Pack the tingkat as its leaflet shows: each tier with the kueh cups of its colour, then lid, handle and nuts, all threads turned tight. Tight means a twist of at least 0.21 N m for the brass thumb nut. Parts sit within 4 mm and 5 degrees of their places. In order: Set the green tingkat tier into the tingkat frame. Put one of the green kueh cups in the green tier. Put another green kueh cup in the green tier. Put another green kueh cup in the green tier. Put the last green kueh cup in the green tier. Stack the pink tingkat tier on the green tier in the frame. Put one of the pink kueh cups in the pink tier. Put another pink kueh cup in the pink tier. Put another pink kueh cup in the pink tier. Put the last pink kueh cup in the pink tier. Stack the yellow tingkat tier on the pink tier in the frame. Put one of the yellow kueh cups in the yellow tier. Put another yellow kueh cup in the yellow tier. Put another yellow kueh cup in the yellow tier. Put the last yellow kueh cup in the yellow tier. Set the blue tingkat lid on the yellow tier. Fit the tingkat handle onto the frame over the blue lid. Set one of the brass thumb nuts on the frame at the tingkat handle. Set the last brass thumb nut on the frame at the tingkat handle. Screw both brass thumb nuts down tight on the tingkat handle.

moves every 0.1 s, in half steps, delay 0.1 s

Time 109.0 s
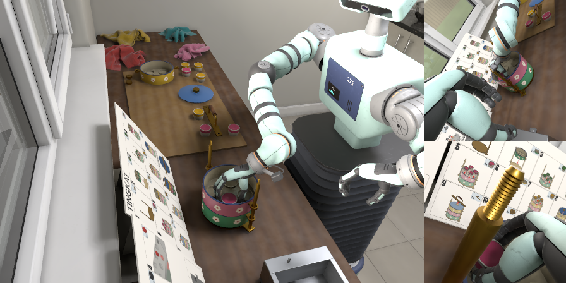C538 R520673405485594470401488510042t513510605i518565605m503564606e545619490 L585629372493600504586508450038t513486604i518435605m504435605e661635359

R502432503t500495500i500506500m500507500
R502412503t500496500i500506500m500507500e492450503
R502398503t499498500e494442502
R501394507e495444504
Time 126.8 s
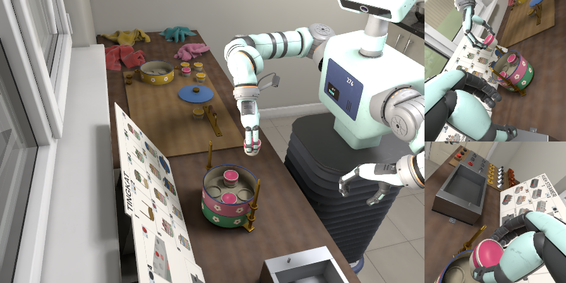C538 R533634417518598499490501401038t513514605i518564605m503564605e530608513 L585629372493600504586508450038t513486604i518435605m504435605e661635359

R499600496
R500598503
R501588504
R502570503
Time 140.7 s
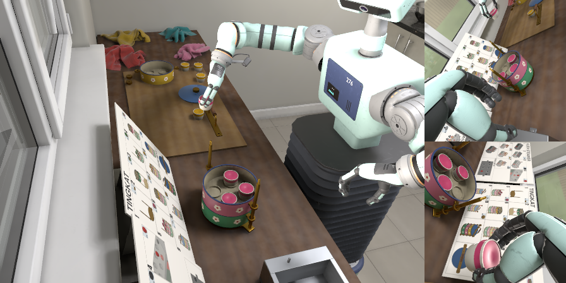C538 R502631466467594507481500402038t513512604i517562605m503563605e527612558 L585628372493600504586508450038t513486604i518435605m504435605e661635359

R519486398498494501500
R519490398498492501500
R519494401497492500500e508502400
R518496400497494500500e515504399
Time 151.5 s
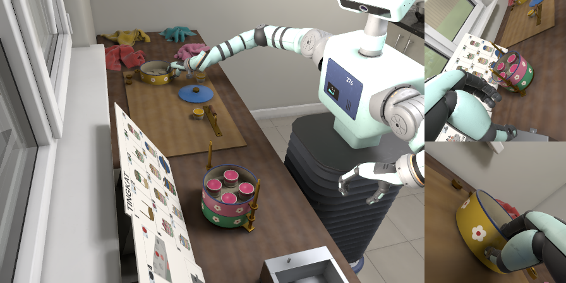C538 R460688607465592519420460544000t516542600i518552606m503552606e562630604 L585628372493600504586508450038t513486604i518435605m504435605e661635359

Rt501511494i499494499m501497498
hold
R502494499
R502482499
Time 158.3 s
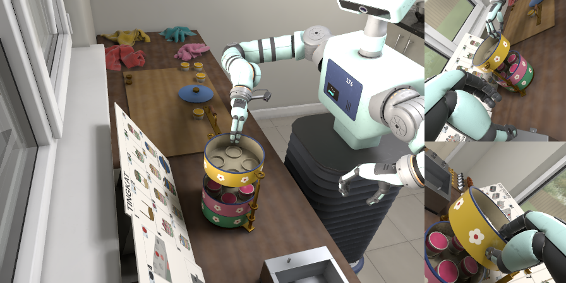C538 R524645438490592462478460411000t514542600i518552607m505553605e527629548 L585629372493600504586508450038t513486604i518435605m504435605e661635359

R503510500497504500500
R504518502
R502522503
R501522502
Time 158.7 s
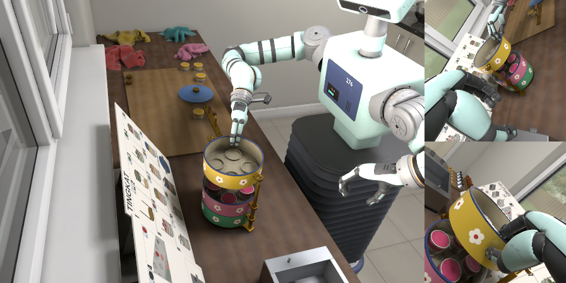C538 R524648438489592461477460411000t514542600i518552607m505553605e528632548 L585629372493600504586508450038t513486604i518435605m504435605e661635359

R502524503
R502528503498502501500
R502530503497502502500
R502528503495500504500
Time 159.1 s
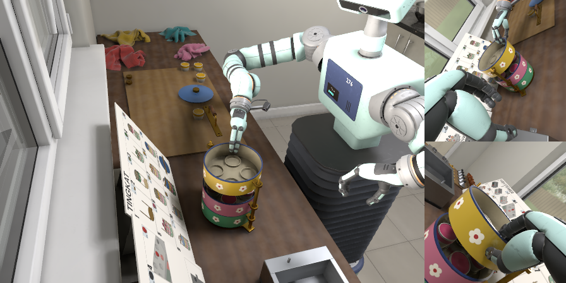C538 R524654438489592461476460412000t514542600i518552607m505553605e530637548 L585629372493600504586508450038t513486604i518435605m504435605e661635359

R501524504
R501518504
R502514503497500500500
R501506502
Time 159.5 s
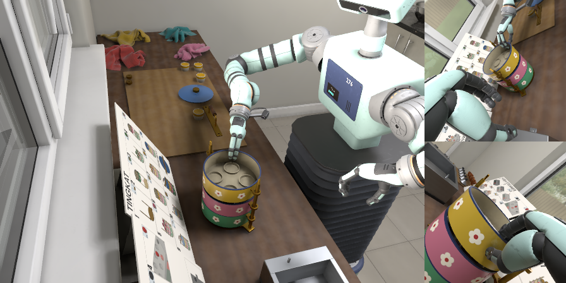C538 R524661438488591460477458412000t514542600i518552607m505553605e532642549 L585629372493600504586508450038t513486604i518435605m504435605e661635359

hold
hold
R502498503500500500500t502509496i500496499m499498500
Rt501503499i500498500m500499500
Rt500499500i500501500m500501500
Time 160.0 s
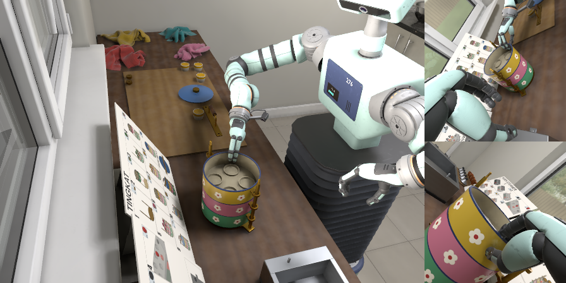C538 R524662438488591460477458412000t514542600i518552607m505553605e532643549 L585629372493600504586508450038t513486604i518435605m504435605e661635359

Rt500499500
Rt500498500i500501500m500502500
R501494502t500498500i500502500m500503500
R501478502t500491501i500506499m500506500
R501458502t500479503i499511498m500510500
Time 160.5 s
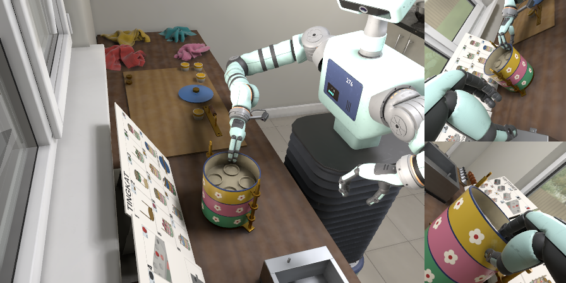C538 R524662438488591460477458412003t514539601i518554607m505556606e532643549 L585629372493600504586508450038t513486604i518435605m504435605e661635359

R501434502t499475504i500513499m499514500
R501416507t499476503i500514500m499516500
R496410524502500499500i500509500m499510500
R487414545505502493500t500491500m499503500
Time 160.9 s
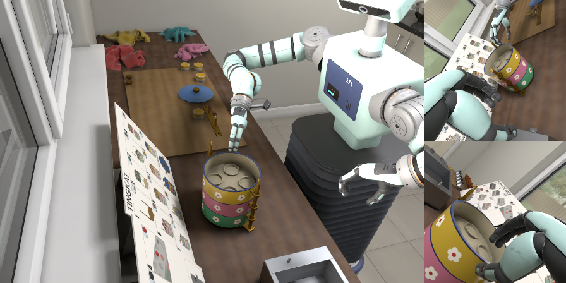C538 R524649438488591460477458412041t513515605i518568606m504570606e529634548 L585629372493600504586508450038t513486604i518435605m504435605e661635359

R480446574507502489500m500498500
R471478596509502488500
R467496604509504485500
R467502604509504485500
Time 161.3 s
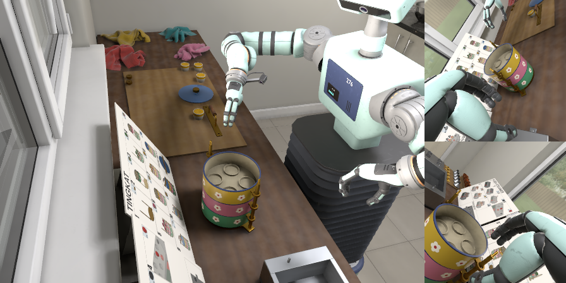C538 R519637453493593464473464411053t513507605i518573606m504573606e528621561 L585629372493600504586508450038t513486604i518435605m504435605e661635359

R469510606510504484500
R469516603510504484500
R468524602509504485500
R469532600509504485500
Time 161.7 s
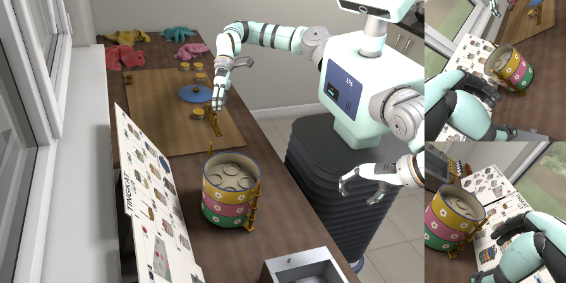C538 R513639476503596471466473410053t513507605i518573605m504572606e536616580 L585628372493600504586508450038t513486604i518435605m504435605e661635359

R470540597509506485500
R470546595510506487500
R470548595509506485500
R472546593509506485500
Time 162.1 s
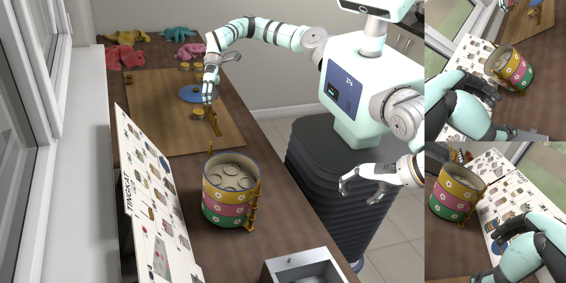C538 R506648497512596476460483410053t513507605i518573605m504572606e545616592 L585628372493600504586508450038t513486604i518435605m504435605e661635359

R472546593507506487500
R472548593507506487500
R473548592507506487500
R474550587507506487500
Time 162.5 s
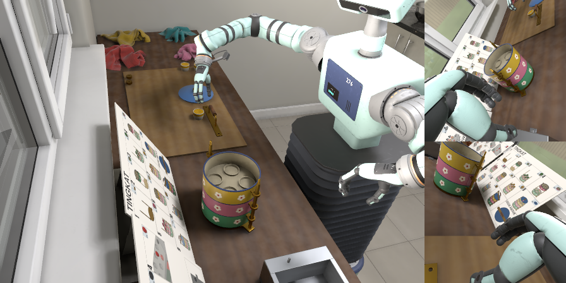C538 R500659518522596480455492411053t513507605i518573605m504572606e552617599 L585628372493600504586508450038t513486604i518435605m504435605e661635359

R479558567507504489500
R486564547505504493500
R494556525502502496500
R499540508
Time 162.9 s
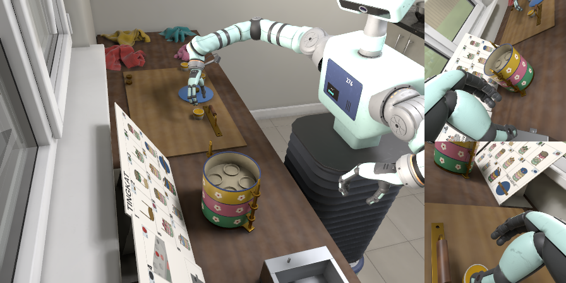C538 R495672533529594483451499413053t513507605i518573605m504572606e554622600 L585628372493600504586508450038t513486604i518435605m504435605e661635359

R501518502
hold
hold
R503498500
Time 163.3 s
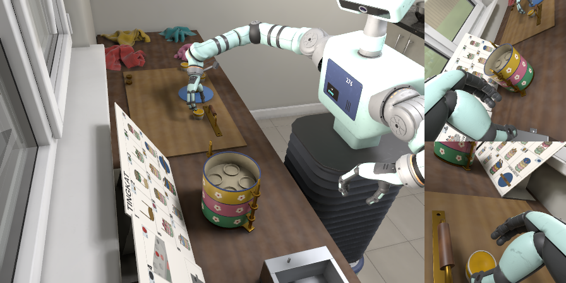C538 R495678535530594483451500413053t513507605i518573605m504572606e554625599 L585628372493600504586508450038t513486604i518435605m504435605e661635359

R503500500
R502516499
R500532497501500502500
R502536499
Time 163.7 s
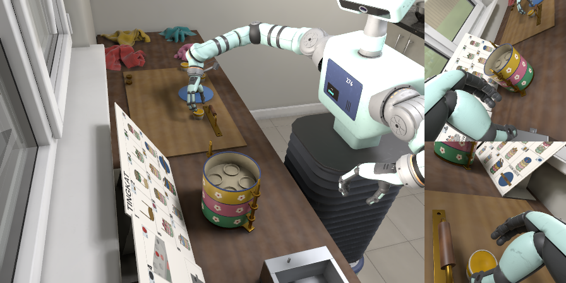C538 R495680534530594483451500413053t513507605i518573605m504572606e554626599 L585628372493600504586508450038t513486604i518435605m504435605e661635359

R503532500
R501518502
Re496498495
hold
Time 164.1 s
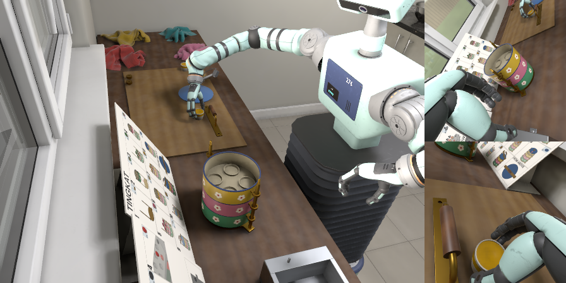C538 R495687534530594484451500413053t513507605i518573605m504572606e553630598 L585628372493600504586508450038t513486604i518435605m504435605e661635359

hold
hold
hold
hold
R502496499
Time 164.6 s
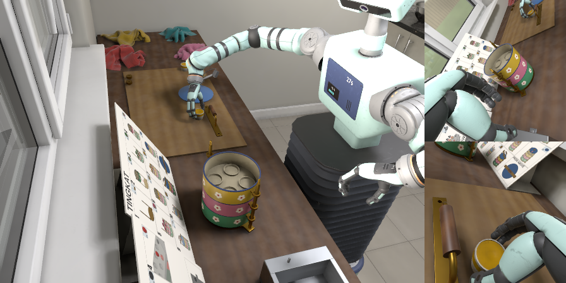C538 R495687534529594484451500413053t513507605i518573605m504572606e553629597 L585628372493600504586508450038t513486604i518435605m504435605e661635359

hold
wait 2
Rt500505500i500496500m500495500
hold
Ri500496500m500495500
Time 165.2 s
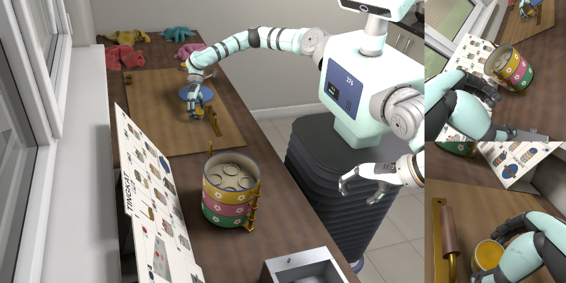C538 R495687534529594484451500413049t513509605i518571605m504570606e553629597 L585628372493600504586508450038t513486604i518435605m504435605e661635359

Rt500504500i500495500m500494500
Rt500504500i500495500m500494500
Rt500504500i500495500m500497500
Rt500499500i500495500m500500499
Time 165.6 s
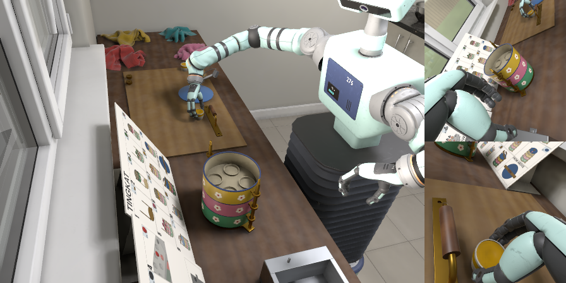C538 R495687534529594484451500413041t513512605i518565606m504565606e553629597 L585628372493600504586508450038t513486604i518435605m504435605e661635359

Ri500495500
Rt500504499i500498499m500497499
Rt500510499i500497499m500495499
Rt501513498i500496499
Rt500509499i500496499
R501488502
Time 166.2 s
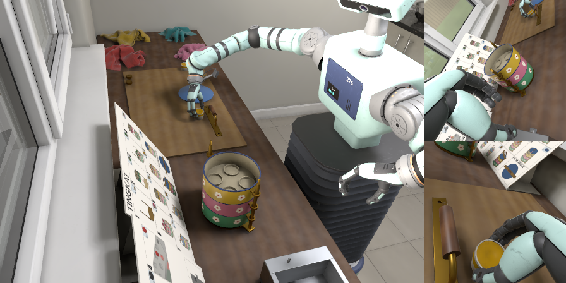C538 R495687534529594484451500413039t513512604i518563605m504564605e553629597 L585628372493600504586508450038t513486604i518435605m504435605e661635359

R501470502
R503446498500502500500
R504422492499504498500
R507414474499508498500
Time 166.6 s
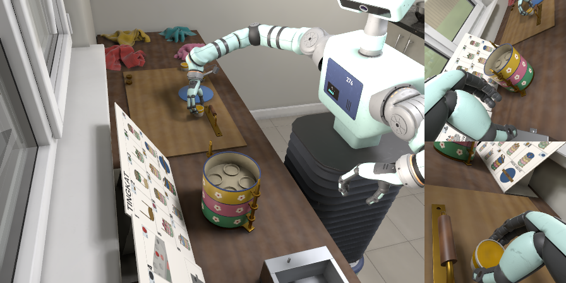C538 R495681534529594484451500413039t513512604i518563605m504564605e553626598 L585628372493600504586508450038t513486604i518435605m504435605e661635359

R515416448500516500500t500510499i500495500m500495499
R518426425500522500500t500511499
R519442411499526498500i500494499
R522452404499528498500
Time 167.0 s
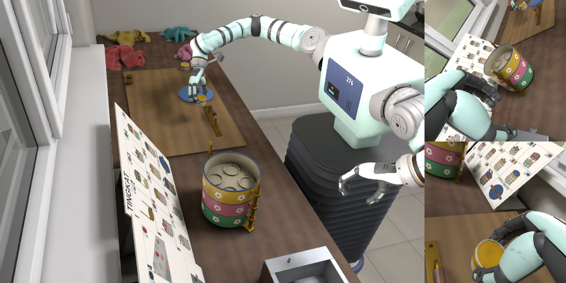C538 R497663523527594481441501419039t513512604i518563605m504564605e552616599 L585628372493600504586508450038t513486604i518435605m504435605e661635359

R523452403498528501500
R523452403498528501500
R523452403497528500500
R523452403499528498500
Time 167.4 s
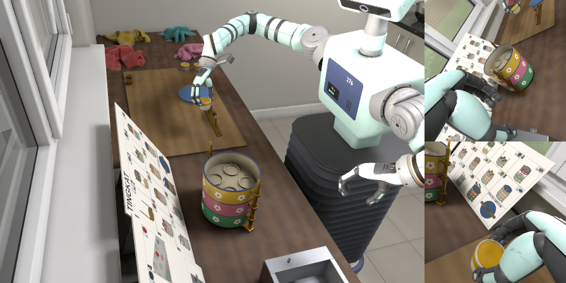C538 R501654501523594475425500433038t513512605i518563605m504564605e545612592 L585628372493600504586508450038t513486604i518435605m504435605e661635359

R523454403499530498500
R522454402498530501500
R522452402498530501500
R523452403499530498500
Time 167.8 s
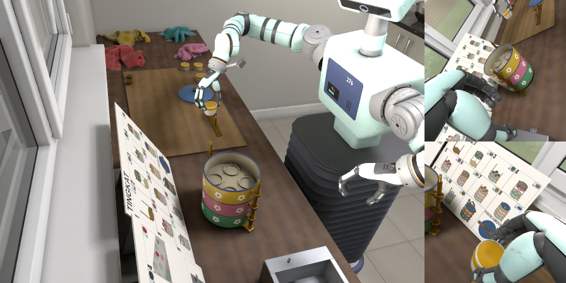C538 R505644479517594471413500451038t513512605i518563605m504564605e534609576 L585628372493600504586508450038t513486604i518435605m504435605e661635359

R523454403499528498500
R523458403498528501500
R525464402498530501500
R525470399500530500500
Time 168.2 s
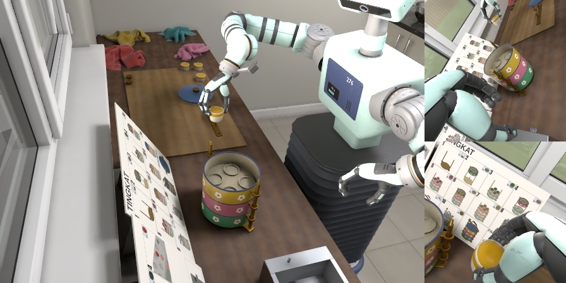C538 R510635456510594468404500471038t513512605i518563605m504564605e526601552 L585629372493600504586508450038t513486604i518435605m504435605e661635359

R524476397500532500500
R524484397498532501500
R525490396497530500500t501511499
R525496396497530500500
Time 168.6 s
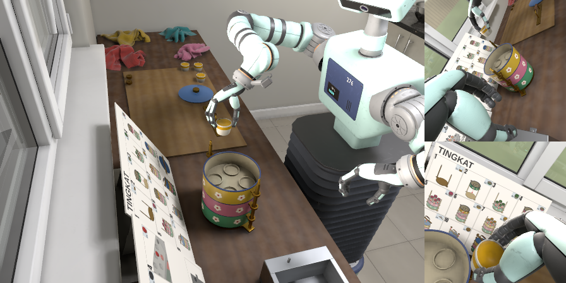C538 R514630433502594467400500494038t513512605i518563605m504564605e528592524 L585629372493600504586508450038t513486604i518435605m504435605e661635359

R523498396498532501500
R521522410500528500500
R517558434497520500500
R509580463497512500500
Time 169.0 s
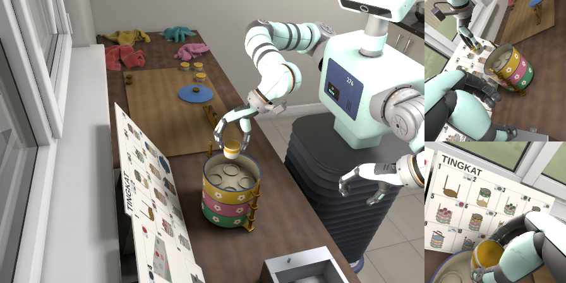C538 R519632410494594467401500517038t513512605i518563605m504564605e542591496 L585629372493600504586508450038t513486604i518435605m504435605e661635359

R503586488497506500500
R500576503
R501556504
R502532503
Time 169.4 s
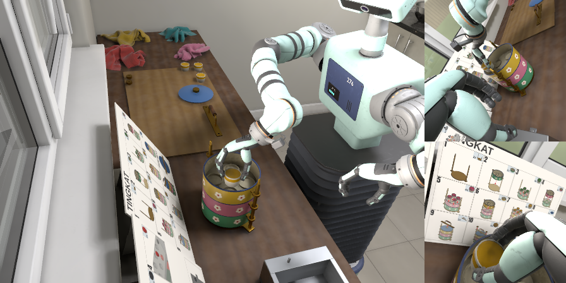C538 R520649404492594467403500523038t513512605i518563605m504564605e545602489 L585629372493600504586508450038t513486604i518435605m504435605e661635359

hold
hold
hold
hold
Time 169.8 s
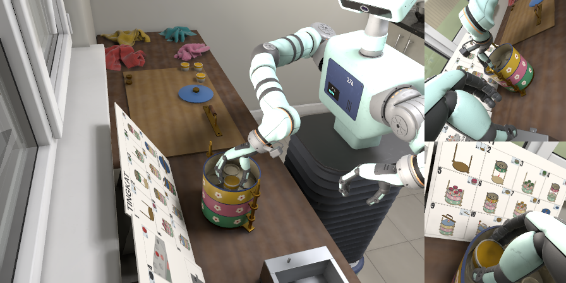C538 R520654404492594466403500523038t513512605i518563605m504564605e545604489 L585629372493600504586508450038t513486604i518435605m504435605e661635359

hold
hold
R502496506
hold
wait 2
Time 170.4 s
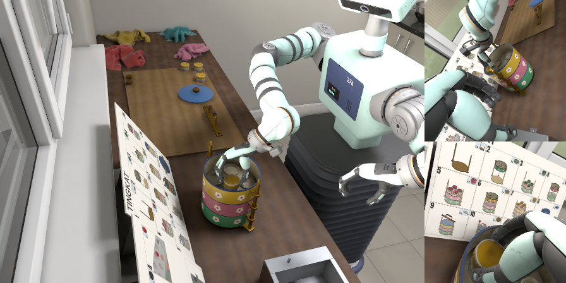C538 R520654405492594466403500523038t513512605i518563605m504564605e545604489 L585629372493600504586508450038t513486604i518435605m504435605e661635359

R501502504504500499500
R500508503509500498500
R501512502509500498500e516504485
R502516503506500498500e513500487
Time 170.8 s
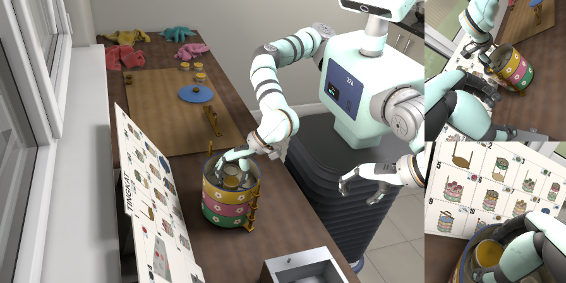C538 R519656405494595470403500523038t513512605i518563605m504564605e546605488 L585629372493600504586508450038t513486604i518435605m504435605e661635359

R501516504e510502490
R500512503e508502494
R501506504
hold
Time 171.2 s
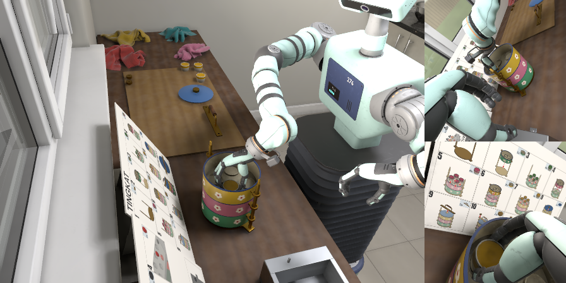C538 R519660405494596472403501523038t513512605i518563605m504564605e548605486 L585629372493600504586508450038t513486604i518435605m504435605e661635359

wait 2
Rt500506499i499497500m500497499
Rt500501500i500500501m500500501
Rt500499500i500501500m500501500
R501494502t500498500i500502500m500502500
R501480502t500498500i500502499m500502499
R502460503t500497500i500503500m500503500
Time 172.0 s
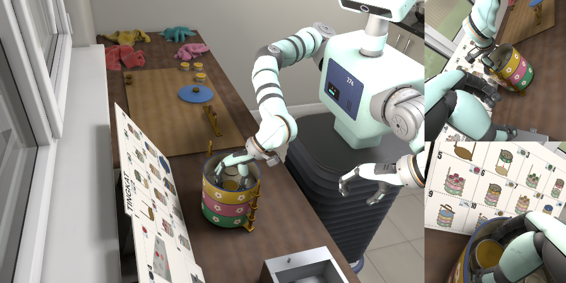C538 R519659405494596472403501523042t514510605i518565605m504565605e548605486 L585629372493600504586508450038t513486604i518435605m504435605e661635359

R502436506t500495500i500507500m500506500
R502418509t499497500m500506500
R499416531503500500500
R496426556504498499500
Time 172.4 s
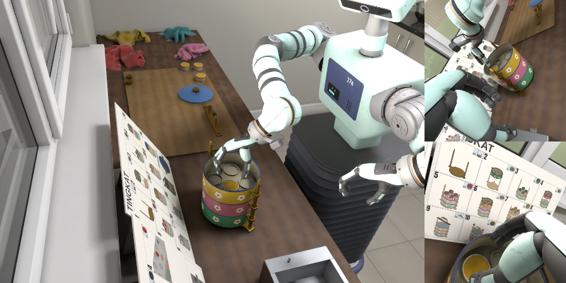C538 R519645406494596472403501523052t513506605i518571605m504571605e547598488 L585629372493600504586508450038t513486604i518435605m504435605e661635359

R490454581506496498500
R488484601509496498500
R488500608510498497500
R487504607510498497500
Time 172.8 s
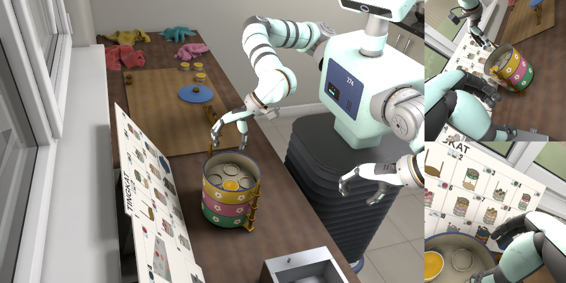C538 R517637425495597477402500520053t513506605i518572605m504572605e538589502 L585628372493600504586508450038t513486604i518435605m504435605e661635359

R487506607512496499500
R486508608513496497500
R483510608512498496500
R483512608510498497500
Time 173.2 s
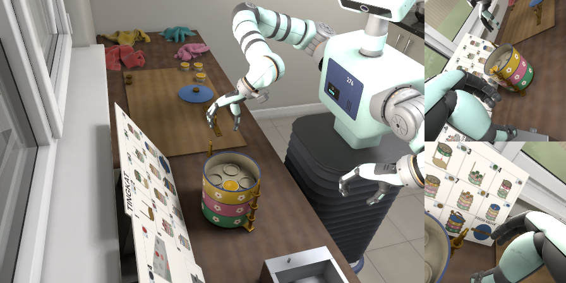C538 R514639448497599484402500517053t513506605i518572605m504572605e531585522 L585629372493600504586509450038t513486604i518435605m504435605e661635359

R481516606510496497500
R480516604512496499500
R480518604512498499500
R480518604510498497500
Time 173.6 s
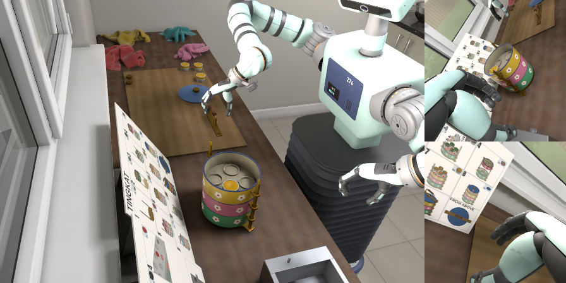C538 R510642471498600491401500515053t513506605i518572605m504572605e528585543 L585628372493600504586508450038t513486604i518435605m504435605e661635359

R480518604510498497500
R480516604512496499500
R480516604510496500500
R482516603510498500500
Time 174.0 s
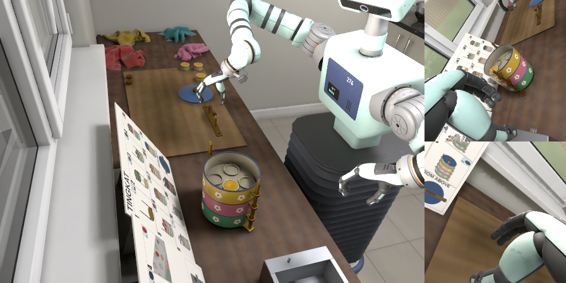C538 R505647494500600498401500512053t513506605i518572605m504572605e531588563 L585628372493600504586508450038t513486604i518435605m504435605e661635359

R485516604510498500500
R485516604509496498500
R485516604509496498500
R486514602510498500500
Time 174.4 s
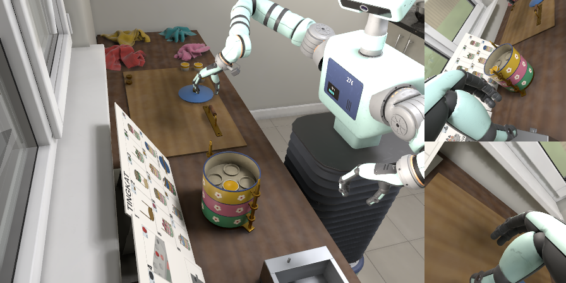C538 R502651517501600505400500509053t513506605i518572605m504572605e540591582 L585628372493600504586508450038t513486604i518435605m504435605e661635359

R487514604510498500500
R489516603510496500500
R492516603510496500500
R492516603510498500500
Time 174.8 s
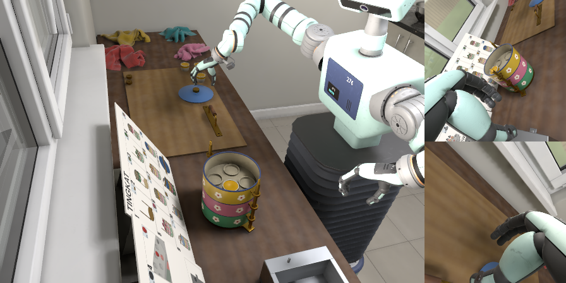C538 R499655540501599512400500507053t513506605i518572605m504572605e553592597 L585628372493600504586508450038t513486604i518435605m504435605e661635359

R492514603510498500500
R493514605510496500500
R495516603508496501500
R496516602508498501500
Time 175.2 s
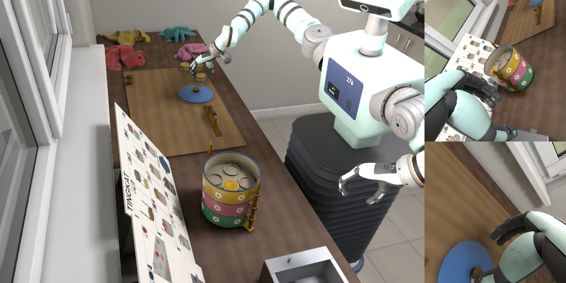C538 R497659563501598519400500504053t513506605i518572605m504572605e566591605 L585628372493600504586508450038t513486604i518435605m504435605e661635359

R497514604510498500500
R497514604510498500500
R497516604510496500500
R497516604508496501500
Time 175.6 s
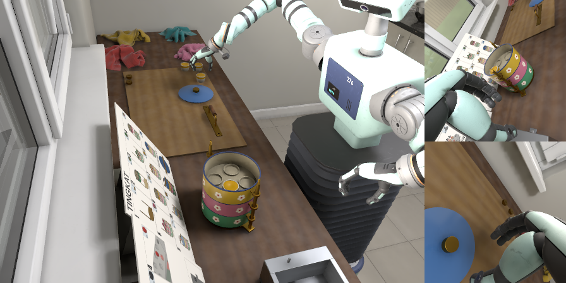C538 R496663586501597526400500502053t513506605i518572605m504572605e576589609 L585628372493600504586508450038t513486604i518435605m504435605e661635359

R497516604508498501500
R498520598508498501500
R501536578508498501500
R499550554506498501500
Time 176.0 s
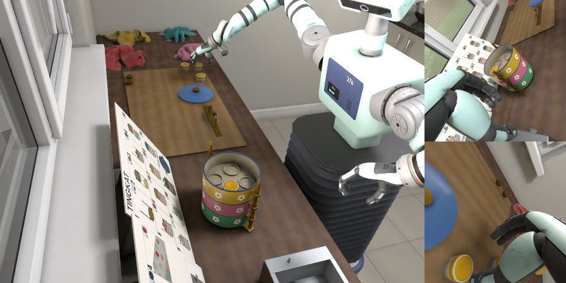C538 R496668608500595532400500500053t513506605i518572605m504572605e581588610 L585628372493600504586508450038t513486604i518435605m504435605e661635359

R499548528
R500536510501500502500
R503518500
hold
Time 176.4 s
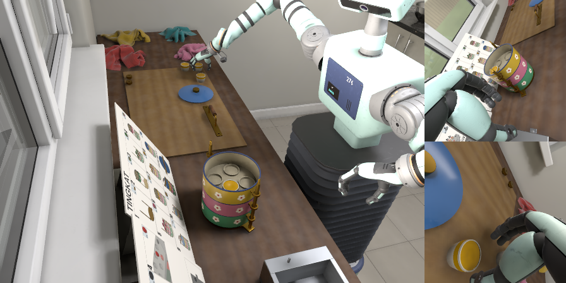C538 R496678614499594534400500499053t513506605i518572605m504572605e577591610 L585628372493600504586508450038t513486604i518435605m504435605e661635359

hold
hold
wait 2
R500498500
R500498497
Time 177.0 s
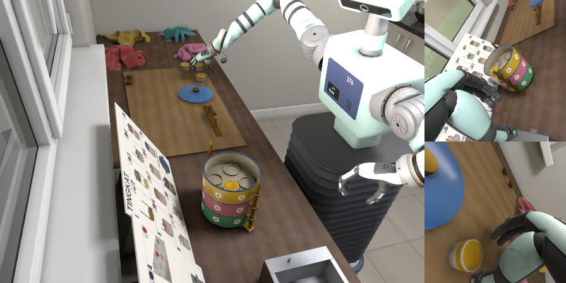C538 R496678614499594534400500499053t513506605i518572605m504572605e577591610 L585628372493600504586508450038t513486604i518435605m504435605e661635359

hold
hold
hold
R501514502
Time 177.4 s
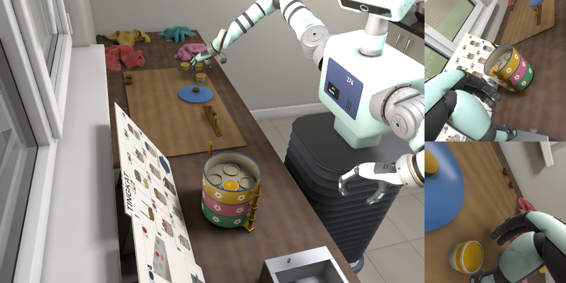C538 R496678613499594534400500499053t513506605i518572605m504572605e576591610 L585628372493600504586508450038t513486604i518435605m504435605e661635359

R501532502502500499500
R501536502
R501532502
R502518499
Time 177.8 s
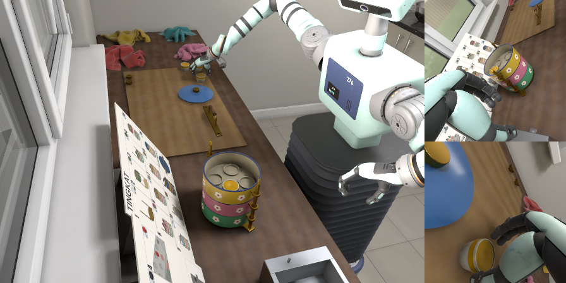C538 R495685614500594535400500499053t513506605i518572605m504572605e573594610 L585628372493600504586508450038t513486604i518435605m504435605e661635359

hold
hold
R503496500
Rt500503500i500497500m500497500
Rt500505500i500495500m500495500
